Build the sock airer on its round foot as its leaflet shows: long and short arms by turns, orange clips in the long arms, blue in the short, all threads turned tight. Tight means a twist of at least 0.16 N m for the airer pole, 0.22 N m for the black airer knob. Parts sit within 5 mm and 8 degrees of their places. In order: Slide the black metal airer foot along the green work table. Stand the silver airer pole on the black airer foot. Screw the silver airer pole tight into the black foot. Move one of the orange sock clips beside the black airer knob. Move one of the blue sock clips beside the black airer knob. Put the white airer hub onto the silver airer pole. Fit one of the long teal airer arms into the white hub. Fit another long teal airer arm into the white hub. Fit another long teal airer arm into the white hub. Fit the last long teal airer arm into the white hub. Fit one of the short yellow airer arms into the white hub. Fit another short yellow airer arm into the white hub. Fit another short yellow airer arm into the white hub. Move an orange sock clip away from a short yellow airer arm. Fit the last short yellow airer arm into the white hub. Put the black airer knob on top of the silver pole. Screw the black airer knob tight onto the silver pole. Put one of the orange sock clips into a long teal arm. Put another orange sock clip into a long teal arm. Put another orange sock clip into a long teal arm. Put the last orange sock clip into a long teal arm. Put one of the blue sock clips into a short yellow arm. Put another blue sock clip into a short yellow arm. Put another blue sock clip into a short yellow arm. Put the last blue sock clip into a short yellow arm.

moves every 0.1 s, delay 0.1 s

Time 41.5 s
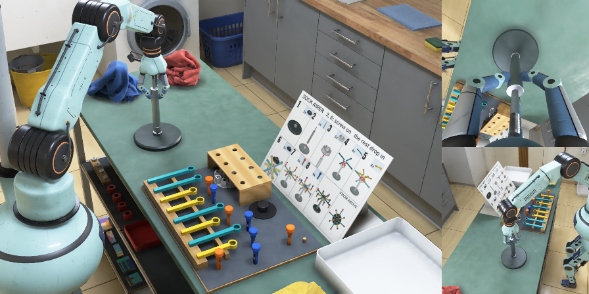C534 R447746690500600500590500543020t500482646i516508646m484509646e422648615

R500500500500554500500
R499499500500554499500
R499499500499555500500
R500500500500554500500
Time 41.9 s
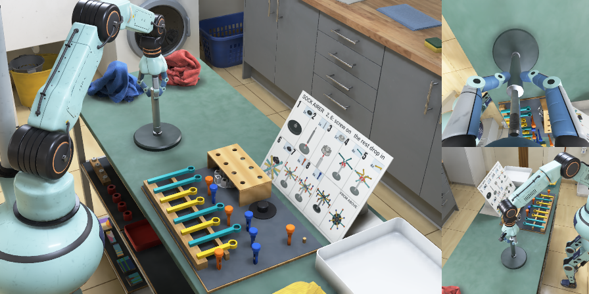C534 R447746690500600500593500463020t500482646i515509646m484509646e421648615

R500500500500554500500
R499499500500553500500
R499499500499554500500
R499500500499551500500
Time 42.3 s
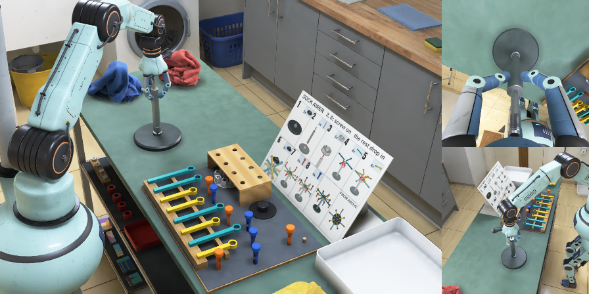C534 R447746690500600500537500407020t500482646i515509646m484509646e422648615

R499500500500532500500
hold
R499499500500501500500
hold
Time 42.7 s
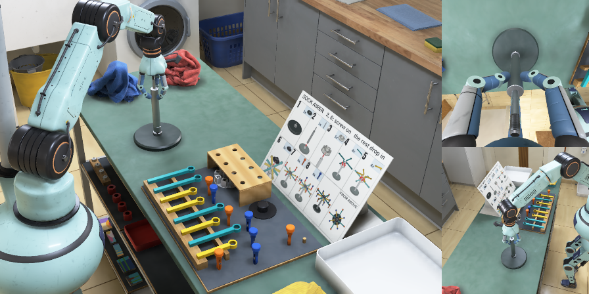C534 R447746690500600500490500401020t500482646i515509646m484509646e422648615

Rt500508496i488495494m511493494
R499499500500498500500t500503499i496498498m504497498
R499499500500495500500t500499500i501501500m499500500
R499500500500493500500t500497500i502502500m497502500
R500500500500490500500t500495500i504502500m496502500
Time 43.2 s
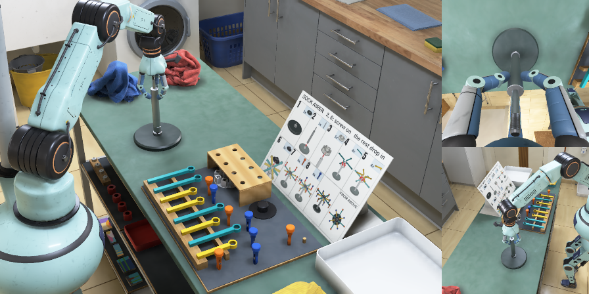C534 R446746690500600500493500400023t500481646i517510647m483510646e421648615

R500500500500481500500
R500500500500471500500t500498500
R500500500500459500500t500499500i502501500m498501500
R500500500500449501500t500499500i502501500
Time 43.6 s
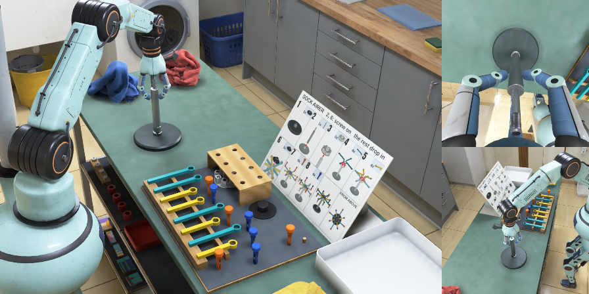C534 R446746690500600500521499402031t500476646i520511647m480511646e421648615

R500500500501444501500
R501500500501444500500t500499501
R500500500501444500500
R500500500500445500500
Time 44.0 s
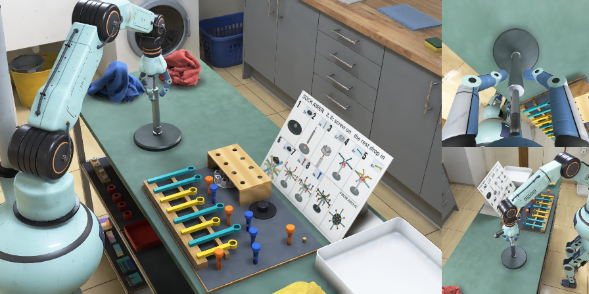C534 R446746690500600500585500448034t500475646i522512647m478512646e421648615

R500500500500445500500m500501500
R500500500500444500500
R500500500501443500500
R500500500501444501500
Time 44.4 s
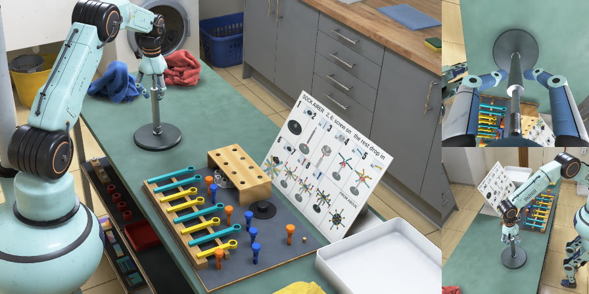C534 R446746690500600499596500529034t500475647i522512647m478513646e421648615

R500500500500445500500
R500500500500444500500
R500500500500444500500
R500500500500443500500
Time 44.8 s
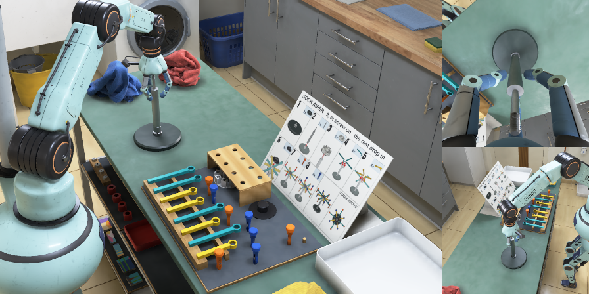C534 R446746690500600500542500591034t500475647i522512647m478513646e421648615

R500500500500444500500
R500500500500444500500
R500500500501444500500
R500500500501444500500
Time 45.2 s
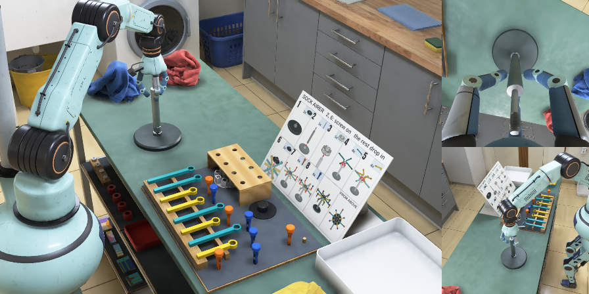C534 R446746690500600499459501591034t500475647i522512647m478513646e421649615

R500500500500444500500
R500500500500444500500
R500500500500443500500
R500500500500444500500
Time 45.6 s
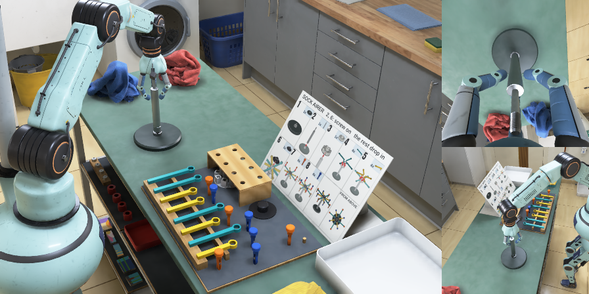C534 R446746690500600500404500529034t500475647i522512647m478513646e421648615

R500500500500444500500
R500500500501445500500
R500500500501444500500
R500500500500448500500
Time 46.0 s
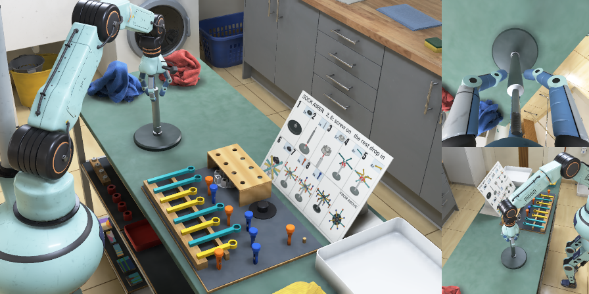C534 R446746690500600500415500448034t500475647i522512647m478513646e421648615

R500500500500467500500
hold
hold
R500500500500500500500
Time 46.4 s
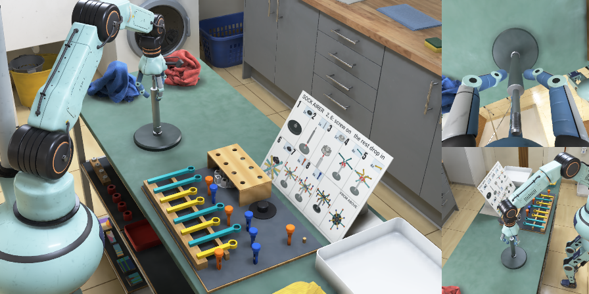C534 R446746690500600500450500413034t500475647i522512647m478513646e421648615

hold
Rt500506500i495498500m503498501
R500500500500502500500
R500500500500505500500t500506500i495498500m504497500
R500500500500509500500t500506500i495497500m505497500
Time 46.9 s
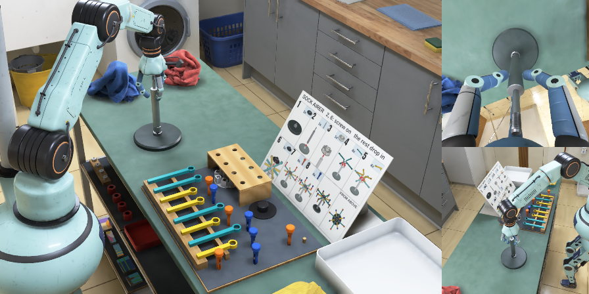C534 R446746690500600500450500414028t500479647i519511647m480512647e421648615

R500500500500515500500t500501500i495497500m505497500
R500500500500530500500i500500499m505497500
R500501499500545500500t500505498i495497498m504497498
R500501500499552500500t500511495i489494494m509494494
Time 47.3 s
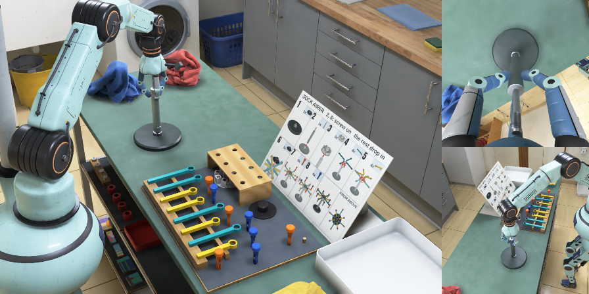C534 R446746690500600500428500430023t500481648i518510648m484510648e421648615

R500500500499554500500t500516493i483491491m514491491
R500500500500554500500t500516492i482490490m515490490
R499500499500554500500m515490491
R499499499500555500500t500515493
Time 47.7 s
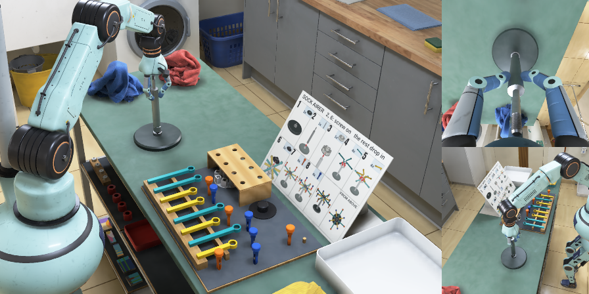C534 R447746690500600500400500503020t500482647i516509647m485509646e421649615

R499499500499554500500
R499499500499554500500
R499500500500554500500
R499500500500554500500
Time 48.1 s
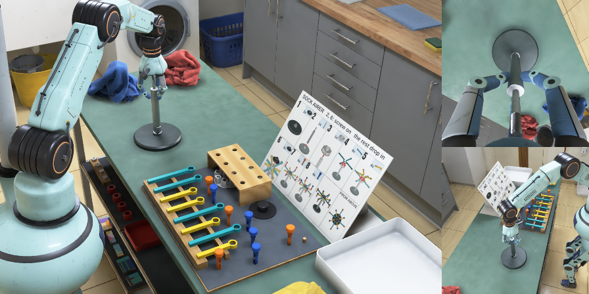C534 R447746690500600499434501575020t500482647i516509646m485509646e421649615

R499499500500554500500
R499499500500554500500
R499500500500553500500
R499500500500553500500
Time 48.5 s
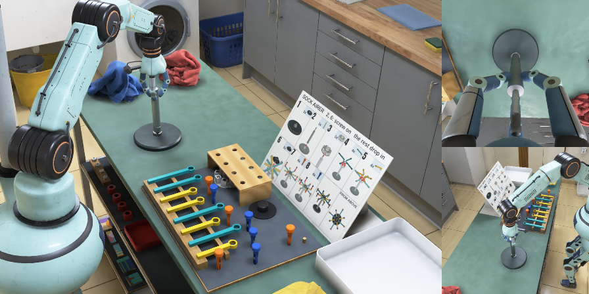C534 R447746690500600500510500599020t500482647i516510646m485509646e421648615

R500499501500555500500
R500499501500554500500
R500500501500554500500i484489491m515489491
R500500501500554500500
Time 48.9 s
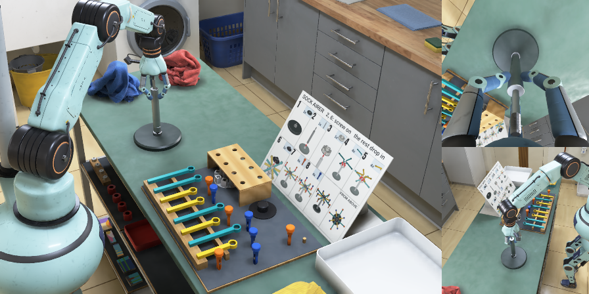C534 R446746690500600500579500561020t500482647i516510646m485509646e421649615

R500499500500554500500
R500499500500554500500
R500500500499554500500
R500500500499554500500
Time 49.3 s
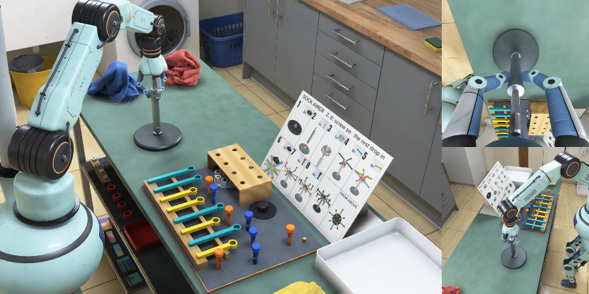C534 R446746690500600500599500484020t500482647i516509646m485509646e421648615

R500500500500553500500
R500500500500553500500
R500499500499554500500
R500499500499554500500
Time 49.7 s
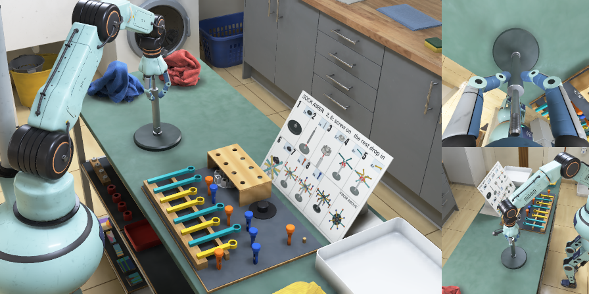C534 R446746690500600500556500417020t500482647i516509646m485509646e422649615

R500500500500550500500
R500500500500532500500
hold
Rt500513494i487490493m512491493
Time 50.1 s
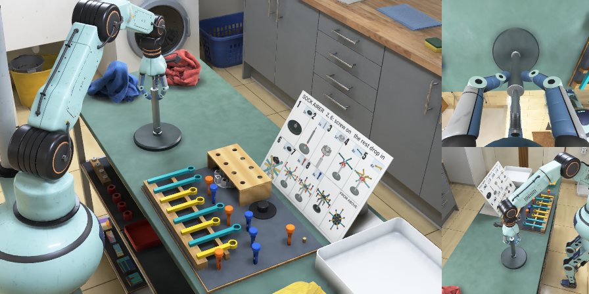C534 R446746690500600500491500400020t500482647i516509646m485509646e422649615

R500499500500500500500t500511495i490491494m510492494
hold
Rt500508497i492493496m507494496
R500500500500498500500t500503499i497498499m503498499
R500500500500496500500t500499500i501501500m499500500
R500500500500494500500t500497500i503501500m498502500
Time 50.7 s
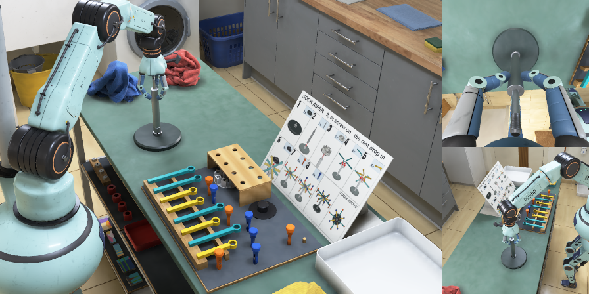C534 R446746690500600500491500400021t500482647i517510647m484509646e422649615

R500500500500490500500t500495500i504502500m496502500
R500500499500481500500t500493499i506503499m494504499
R500500499500471500500t500495500i504502500m496502500
R500500500500459500500i502501500
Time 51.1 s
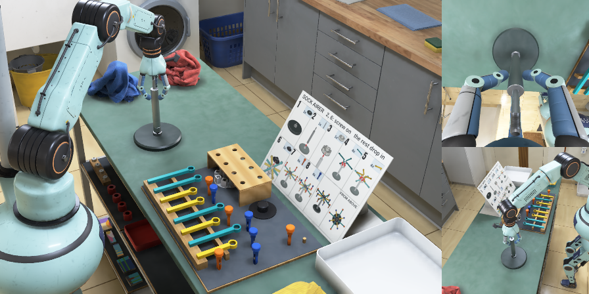C534 R446746690500600500509500400031t500477647i520512647m480511646e422648615

R500500501500449500500
R500500500501445500500t500501500
R500500500501444500500
R500500500500444500500
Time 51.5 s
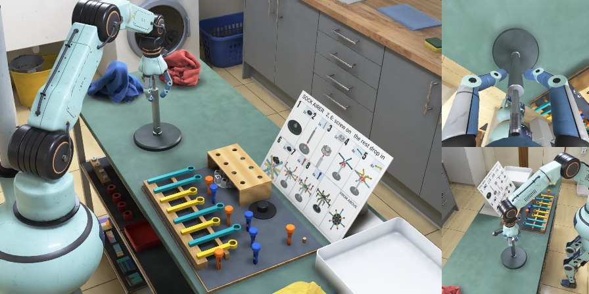C534 R446746690500600500572500431036t500474647i522513647m478513647e421648615

R500500500500444500500
R500500500500444501500
R500500500500444501500
R500500500501445500500
